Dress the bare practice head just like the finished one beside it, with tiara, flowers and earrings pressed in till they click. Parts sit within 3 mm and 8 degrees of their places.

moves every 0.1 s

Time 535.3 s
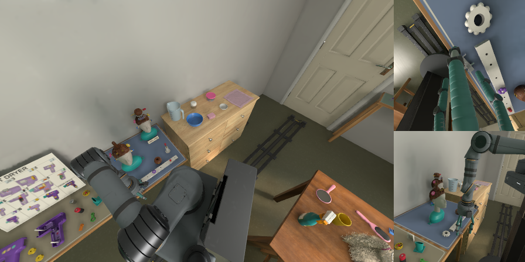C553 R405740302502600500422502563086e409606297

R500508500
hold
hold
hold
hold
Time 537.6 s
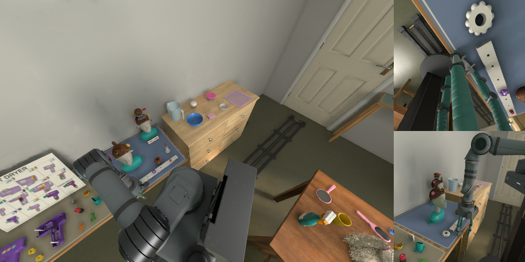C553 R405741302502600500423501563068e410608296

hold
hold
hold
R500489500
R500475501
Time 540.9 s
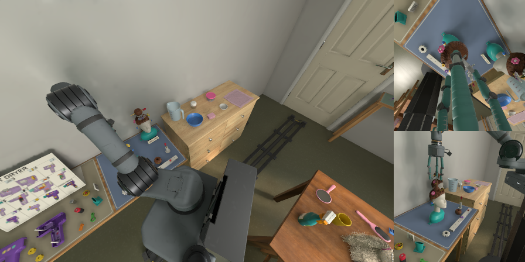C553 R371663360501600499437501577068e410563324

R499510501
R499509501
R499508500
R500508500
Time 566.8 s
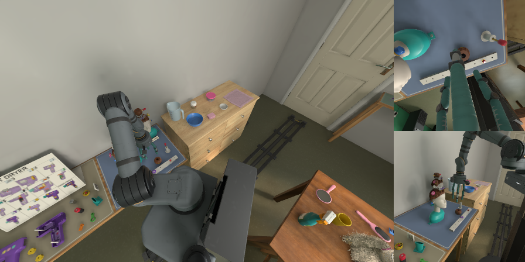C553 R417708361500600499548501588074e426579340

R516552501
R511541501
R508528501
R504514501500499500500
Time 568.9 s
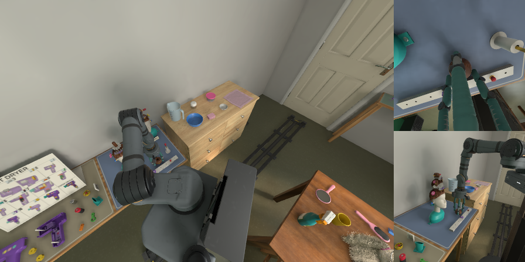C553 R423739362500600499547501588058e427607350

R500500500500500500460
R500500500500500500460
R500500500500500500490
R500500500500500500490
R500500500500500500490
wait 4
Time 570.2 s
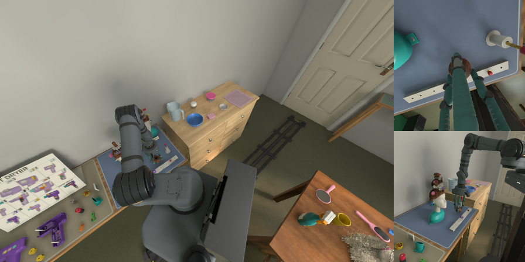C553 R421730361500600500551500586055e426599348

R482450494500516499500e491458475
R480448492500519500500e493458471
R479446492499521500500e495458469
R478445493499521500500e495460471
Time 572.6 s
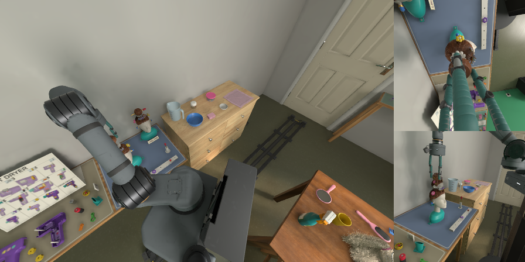C553 R372662358500600500596500471055e410566319

R500513500
R500516500
R500519500
R500517500
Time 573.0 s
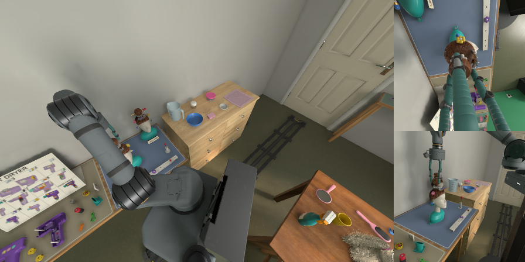C553 R372667358500600500596500471055e409569320

R500512500
hold
hold
R500500500
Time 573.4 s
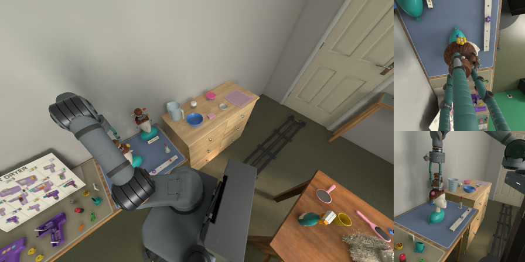C553 R372672358500600500596500471055e408570321

hold
R500500500500499500510
R500500500500500500509
hold
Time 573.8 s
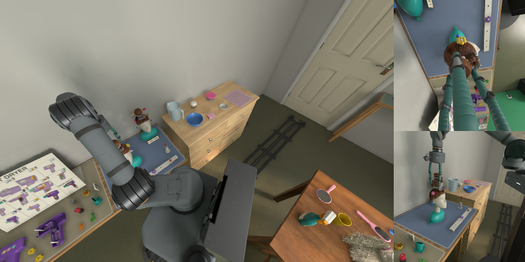C553 R372672358500600500596500471063e408570321

R500500500500500500500
hold
hold
R501488500
R503476501500498500500
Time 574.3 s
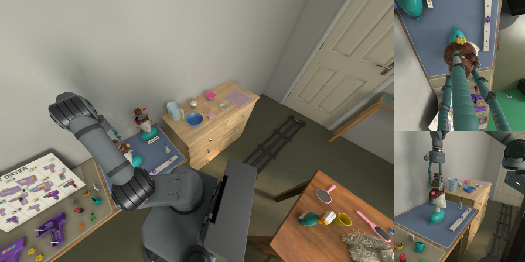C553 R372671358500600500596500472064e409569320

R513469505500493500500
R525469510500487500467
R540474516500481500500
R550485520499476500500
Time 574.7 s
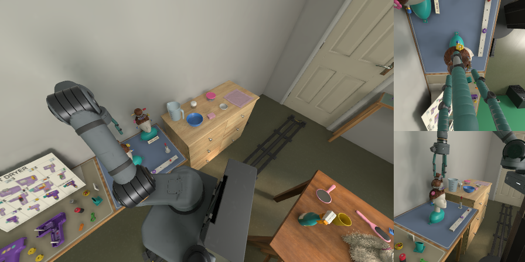C553 R382657362499600501599501490059e417560320

R552506521499474499500
R550526520500474499500e519503516
R546539518500476499500
R542543516500478499500
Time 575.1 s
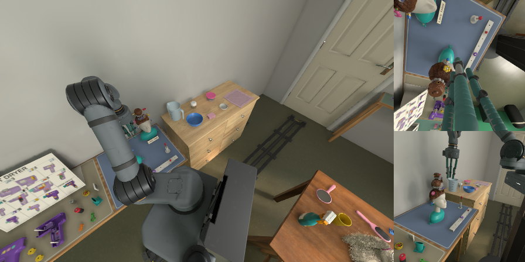C553 R403666370499600500596501527031e426559326

R542544517500478499500
R542545517500479499500
R542545516500479500500
R541544515500479500500
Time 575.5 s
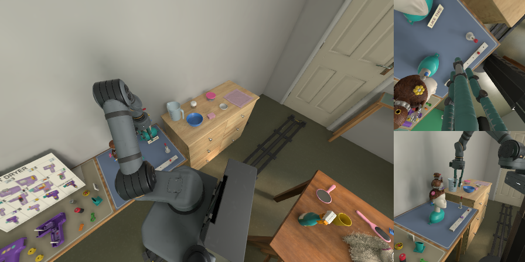C553 R421685377500600499583501556031e433567340

R539542515501480500500
R535539514501482500500
R527530511501485500500
R519520508501490500500
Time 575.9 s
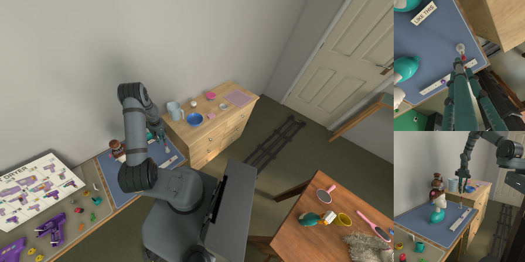C553 R436702383499600499565501576031e441577352

R510510504500495499500
hold
hold
hold
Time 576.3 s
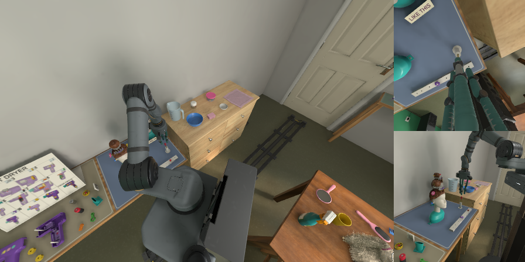C553 R438704384500600499562501579031e442579354

R500507501
R500515502
R500519502
R500519501
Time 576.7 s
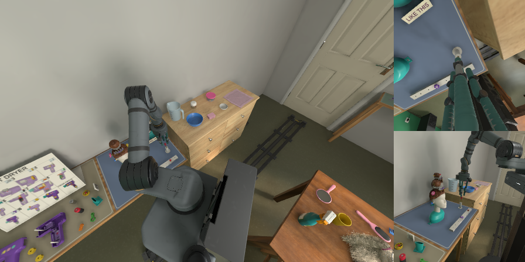C553 R438709384500600499562501579031e442584357

R500517500
R500514500e499514500
R500508500e500507497
Re500503500
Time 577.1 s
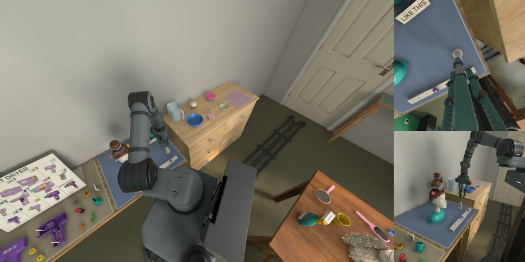C553 R438716385500600499562501579031e441590358

hold
hold
R500501499500500500469
hold
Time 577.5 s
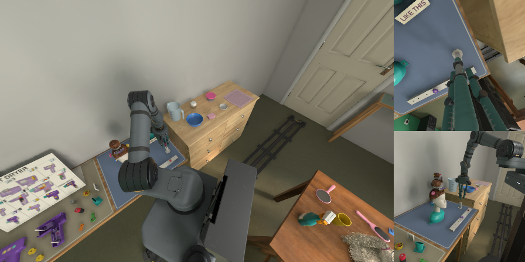C553 R438716385500600499562501579031e442590358

hold
hold
hold
hold
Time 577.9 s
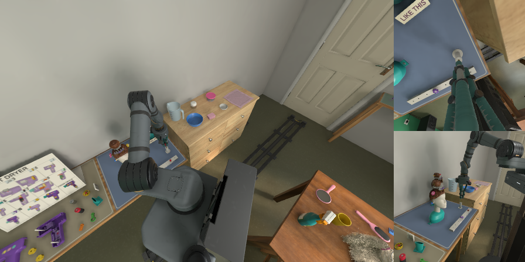C553 R438716384500600499562501578013e441590358

hold
hold
hold
hold
R500490500
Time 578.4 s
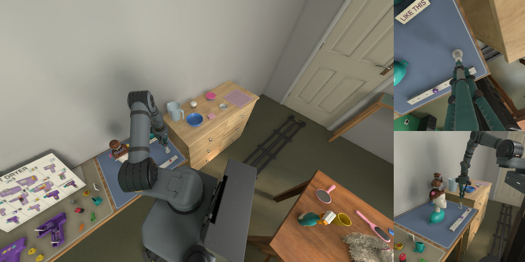C553 R438716384500600499562501578013e442590358

R500478500
R500467500
R499462500499500501500
R495464501494499507500
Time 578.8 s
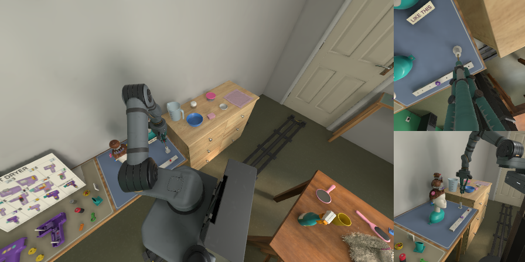C553 R438703385500600499562501579013e442579354

R489469503487498515500
R484476505482497523500
R480481507479497528500
R478484507479497530500
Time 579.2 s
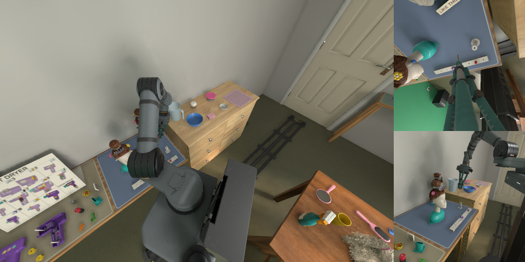C553 R432692386473593476554535576013e453579364

R477483506479497531500
R477482504480498531500
R477481503480498531500
R474481501480499531500
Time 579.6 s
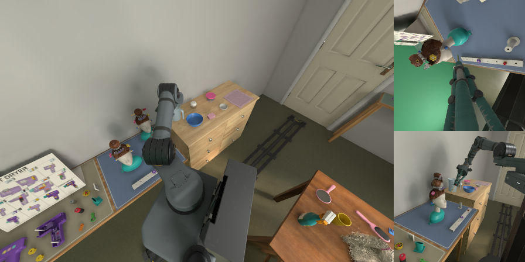C553 R421683388437557447522578559013e465596382

R470482498480499531500
R465482493481500530500
R463483489482500529500
R467486490485501523500
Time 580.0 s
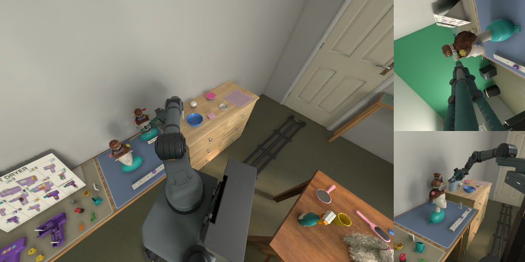C553 R407676385424512437485592535013e468623389

R476490492489501517500
R488495495494501509500
R496499498
hold
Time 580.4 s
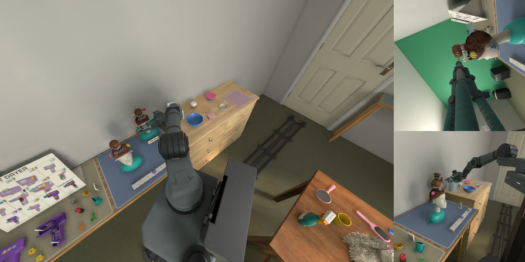C553 R402674384422499437475593529013e466636386

R500500500500500500500
R499500499
R495501495
R491501491
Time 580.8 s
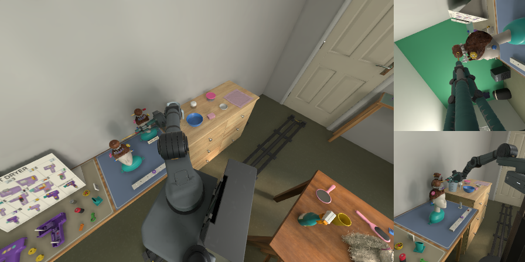C553 R401674382422499437475593529013e465635386

R489501490
R489500491
R487500489
R483500486
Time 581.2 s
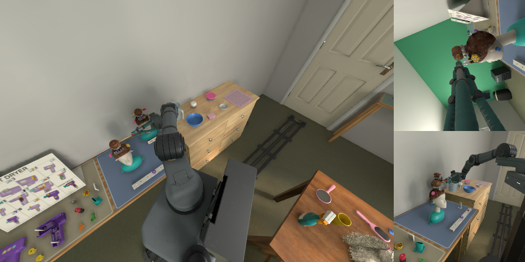C553 R395674378422499437475593529013e461631386

R480500483
R479500482
R479500483
R480500483
